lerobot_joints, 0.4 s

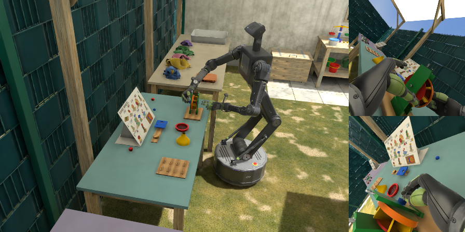R joints 56 23 -83 70 129 -7 18, 577 64 117, -7 95 -31, 99 3 -15, 0, tips 16 44 124, 24 53 126, 6 51 125, -10 42 61, -21 40 54. L joints 16 28 -73 94 96 86 2, 455 118 129, 93 -35 6, -31 -87 -38, 96, tips 15 12 123, 23 -105 124, 6 -107 125, -10 -40 66, -21 -40 59. Torso joints 465. Base. Camera 1016 2191 1282, -13 -85 -52, -99 14 2
{"right_j1.pos": 55.8, "right_j2.pos": 23.1, "right_j3.pos": -83.3, "right_j4.pos": 69.6, "right_j5.pos": 128.6, "right_j6.pos": -6.6, "right_j7.pos": 17.9, "right_grip.pos": 0, "right_thumb_x.pos": 15.5, "right_thumb_y.pos": 44.0, "right_thumb_z.pos": 124.3, "right_index_x.pos": 23.9, "right_index_y.pos": 52.7, "right_index_z.pos": 125.6, "right_middle_x.pos": 5.9, "right_middle_y.pos": 51.1, "right_middle_z.pos": 125.3, "right_ring_x.pos": -9.6, "right_ring_y.pos": 41.6, "right_ring_z.pos": 60.8, "right_little_x.pos": -21.2, "right_little_y.pos": 40.0, "right_little_z.pos": 54.3, "left_j1.pos": 15.6, "left_j2.pos": 27.7, "left_j3.pos": -72.7, "left_j4.pos": 94.3, "left_j5.pos": 96.0, "left_j6.pos": 86.1, "left_j7.pos": 2.4, "left_grip.pos": 100, "left_thumb_x.pos": 15.0, "left_thumb_y.pos": 12.0, "left_thumb_z.pos": 122.7, "left_index_x.pos": 23.3, "left_index_y.pos": -105.4, "left_index_z.pos": 124.4, "left_middle_x.pos": 5.8, "left_middle_y.pos": -106.7, "left_middle_z.pos": 125.4, "left_ring_x.pos": -10.2, "left_ring_y.pos": -40.3, "left_ring_z.pos": 65.9, "left_little_x.pos": -21.3, "left_little_y.pos": -39.5, "left_little_z.pos": 59.4, "t1.pos": 465.0, "forward.pos": 0.0, "left.pos": 0.0, "turn_left.pos": 0.0}

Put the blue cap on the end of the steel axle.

{"right_j1.pos": 55.8, "right_j2.pos": 23.2, "right_j3.pos": -83.4, "right_j4.pos": 69.7, "right_j5.pos": 128.6, "right_j6.pos": -6.5, "right_j7.pos": 17.9, "right_grip.pos": 0, "right_thumb_x.pos": 15.4, "right_thumb_y.pos": 47.9, "right_thumb_z.pos": 123.2, "right_index_x.pos": 23.0, "right_index_y.pos": 51.6, "right_index_z.pos": 124.4, "right_middle_x.pos": 5.6, "right_middle_y.pos": 48.7, "right_middle_z.pos": 124.2, "right_ring_x.pos": -9.6, "right_ring_y.pos": 41.8, "right_ring_z.pos": 60.8, "right_little_x.pos": -20.9, "right_little_y.pos": 40.0, "right_little_z.pos": 54.1, "left_j1.pos": 15.5, "left_j2.pos": 27.8, "left_j3.pos": -72.7, "left_j4.pos": 94.6, "left_j5.pos": 95.8, "left_j6.pos": 86.2, "left_j7.pos": 2.4, "left_grip.pos": 99, "left_thumb_x.pos": 15.3, "left_thumb_y.pos": 12.5, "left_thumb_z.pos": 122.9, "left_index_x.pos": 23.2, "left_index_y.pos": -106.4, "left_index_z.pos": 124.7, "left_middle_x.pos": 5.8, "left_middle_y.pos": -107.2, "left_middle_z.pos": 125.3, "left_ring_x.pos": -10.3, "left_ring_y.pos": -40.3, "left_ring_z.pos": 65.9, "left_little_x.pos": -21.0, "left_little_y.pos": -39.6, "left_little_z.pos": 59.5, "t1.pos": 465.0, "forward.pos": 0.0, "left.pos": 0.2, "turn_left.pos": 0.0}
